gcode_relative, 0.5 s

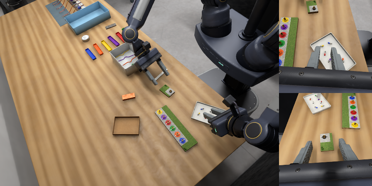R 520 50 67, -21 76 -61, 96 26 0, 60. L 448 293 70, 0 -71 -70, -100 0 0, 24. Camera 738 479 691, -14 -54 -83, -89 43 -13

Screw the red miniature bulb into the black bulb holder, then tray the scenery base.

T1 G91 G1 X-0.6 Y7.9 Z-16.6 A-0.4 B0.0 C0.5 S60.1
T2 G91 G1 X-0.1 Y-2.4 Z-18.6 A0.2 B0.2 C-0.9 S23.8
